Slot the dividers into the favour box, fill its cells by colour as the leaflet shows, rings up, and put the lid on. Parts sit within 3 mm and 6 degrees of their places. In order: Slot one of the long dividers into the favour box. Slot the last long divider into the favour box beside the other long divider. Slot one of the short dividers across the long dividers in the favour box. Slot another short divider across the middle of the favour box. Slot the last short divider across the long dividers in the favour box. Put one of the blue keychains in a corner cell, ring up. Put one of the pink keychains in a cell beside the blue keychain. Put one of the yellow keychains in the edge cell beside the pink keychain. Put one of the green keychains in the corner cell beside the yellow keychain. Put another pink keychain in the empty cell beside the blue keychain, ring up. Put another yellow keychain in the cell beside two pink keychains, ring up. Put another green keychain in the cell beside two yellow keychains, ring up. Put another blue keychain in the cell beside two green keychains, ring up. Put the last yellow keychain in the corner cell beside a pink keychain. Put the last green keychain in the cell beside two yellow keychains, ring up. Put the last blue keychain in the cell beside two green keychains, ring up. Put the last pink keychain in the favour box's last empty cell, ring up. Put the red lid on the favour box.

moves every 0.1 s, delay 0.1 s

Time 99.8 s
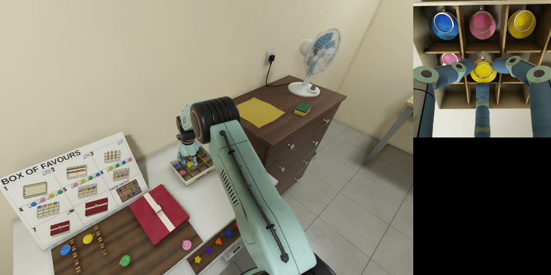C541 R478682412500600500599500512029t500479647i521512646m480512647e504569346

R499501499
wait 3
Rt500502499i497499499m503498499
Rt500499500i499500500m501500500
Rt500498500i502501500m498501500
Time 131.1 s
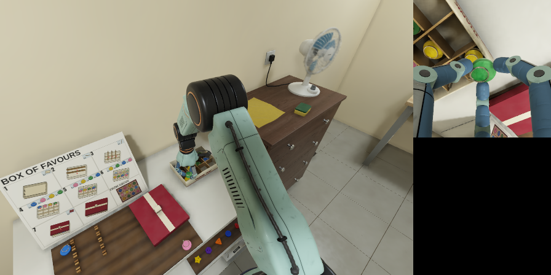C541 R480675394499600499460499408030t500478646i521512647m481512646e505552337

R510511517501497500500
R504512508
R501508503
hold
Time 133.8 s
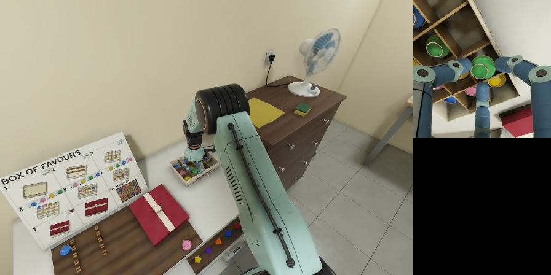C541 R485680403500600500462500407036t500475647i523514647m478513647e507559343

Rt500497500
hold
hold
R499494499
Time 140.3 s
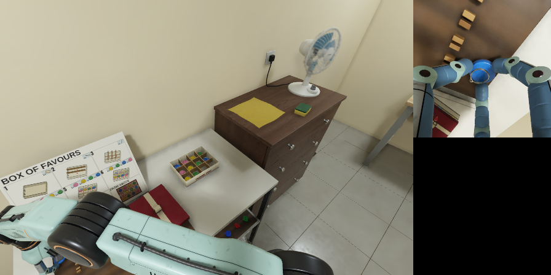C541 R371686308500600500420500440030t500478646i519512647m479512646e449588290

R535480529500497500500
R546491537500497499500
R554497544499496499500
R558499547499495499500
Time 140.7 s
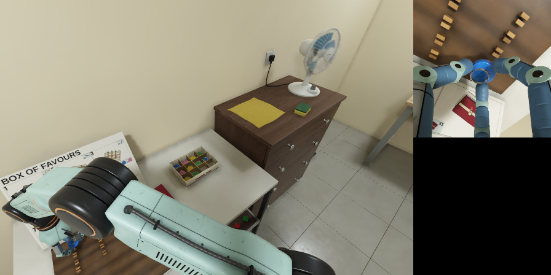C541 R385677319500600500423500437030t500478646i519512647m479512646e456570296

R559500548500495499500
R559500548501496500500
R559500549500496500500
R559500548500495499500
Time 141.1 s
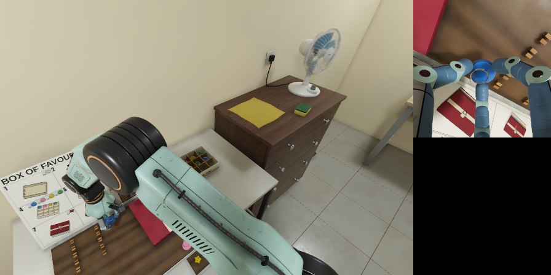C541 R414677343499600500428499431030t500478646i519512647m479512646e471556312

R559500548500495499500
R558499548500495499500
R558500548501496499500
R559500548501496499500
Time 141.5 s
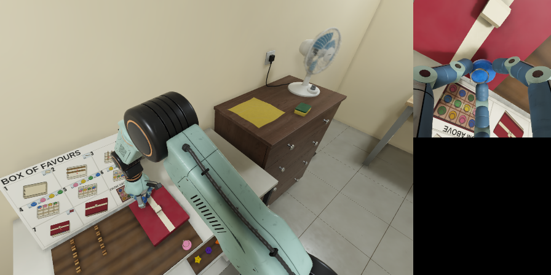C541 R436677361499600499433499426030t500478646i519512647m479512646e481553321

R558500548500495499500
R559500548500495499500
R558500548500496500500
R558500548501496500500
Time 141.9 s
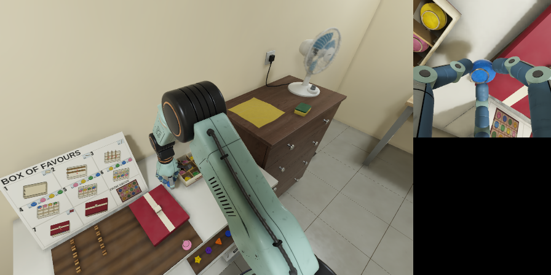C541 R465677385500600499439499421030t500478646i519512647m479512646e498553334

R557500547501495499500
R553500543501496499500
R543501535500497500500
R531502525500497500500
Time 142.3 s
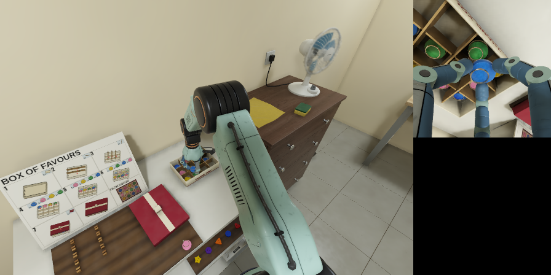C541 R486677403500600500443500418030t500478646i519512647m479512646e508557342

R518506515t500504499i494498498
R507509507
R502507502
R501502501501500499500
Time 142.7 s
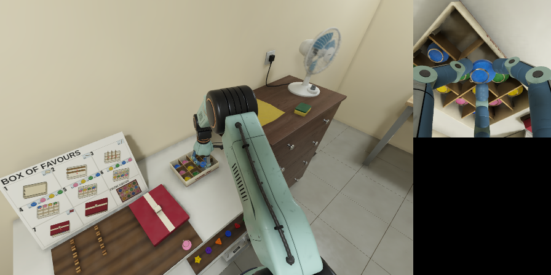C541 R495679410500600499446499416030t500478647i519512647m479512646e513562346

hold
hold
R499500499
hold
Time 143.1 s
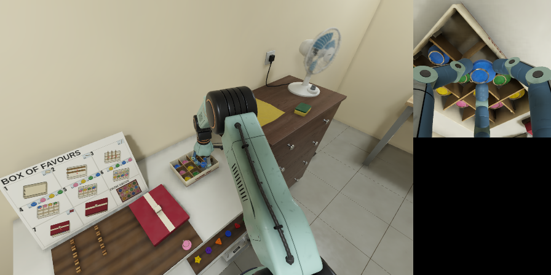C541 R496680411500600500446500416030t500478647i519512647m479512646e513562346

R500500499
hold
hold
Rt500503499i496497498m504497498
Rt500501500i499499500m502499500
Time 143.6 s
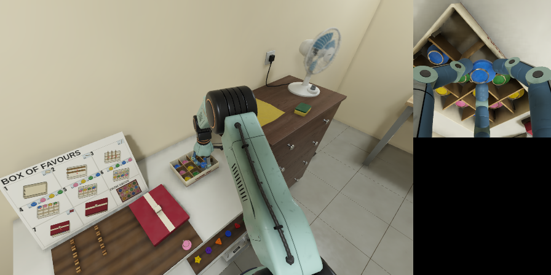C541 R496680410500600500446501416030t500478647i519512647m479512647e513562346

Rt500499500i501501500m499501500
Rt500497500i503502500m497502500
Rt500495500i504503500m496503500
Rt500492500i506503500m494504500
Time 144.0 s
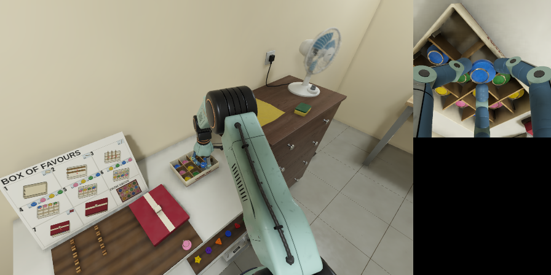C541 R496680410500600500446500416034t500476647i521513647m477513647e513562346

Ri505502500m497502500
hold
Rt500499500
hold
hold
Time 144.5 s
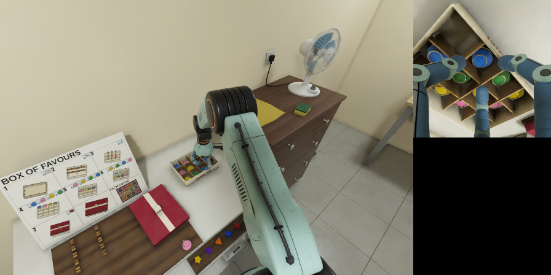C541 R496680410500600500446500416046t500469647i526516647m473515647e513562346

hold
R500496500
R500493500
R500491500
R500492500
R500495500
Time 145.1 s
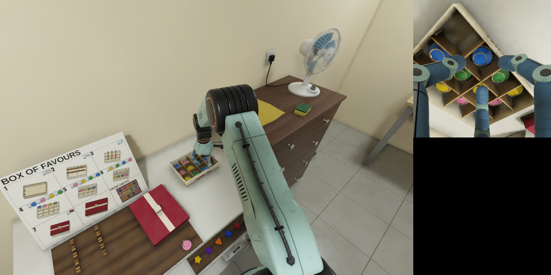C541 R496677410500600500446501416046t500469647i526516647m473515647e513560345

hold
hold
hold
B500496500
B501489500
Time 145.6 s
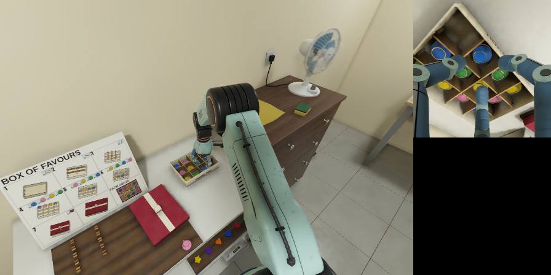C541 R496676410500600500446501416046t500469647i526516647m473515647e513559345

B502482501
B502475501
B502470501
B503468500
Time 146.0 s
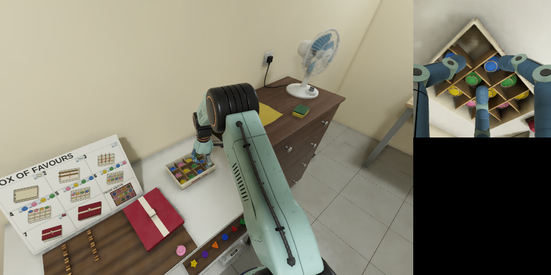C541 R496676410501600500446501416046t500469647i526516647m473515647e512559344

B503468500
B503470501
B503473501
B502479501
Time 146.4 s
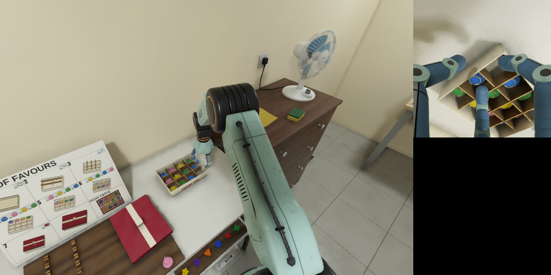C541 R496676410500600500446500416046t500469647i526516647m473515647e512559344

B501485500
hold
hold
hold
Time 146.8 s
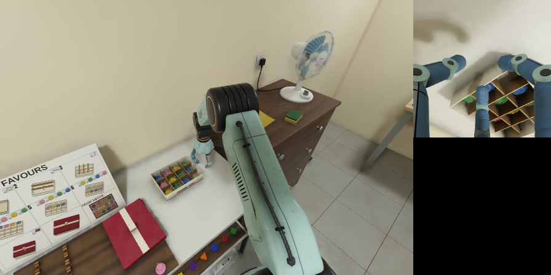C541 R495676410500600500446500416046t500469647i526516647m473515647e513559344

hold
hold
hold
hold
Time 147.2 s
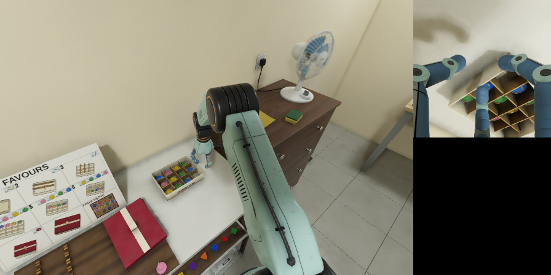C541 R496676410500600500446500416046t500469647i526516647m473515647e513559345

hold
R498496494
R496493487500499500500
R492494475500498500500
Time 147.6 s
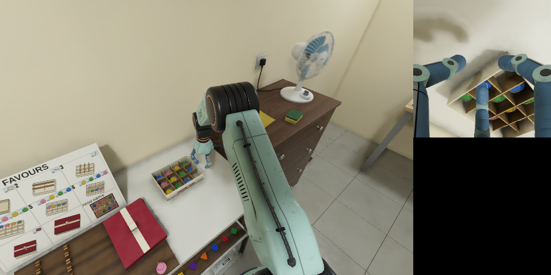C541 R495675408500600500446500416046t500469647i526516647m473515647e513558344

R487498463500497500500
R483499449500496500500
R481500440500496500500
R480499435499495500500
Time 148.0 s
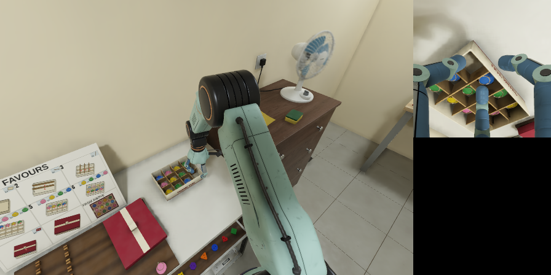C541 R489674390500600501450501414046t500469647i526516647m473515647e510549337

R479499435499495500500
R479500435499495500500
R479500434499495500500
R479500434499495500500
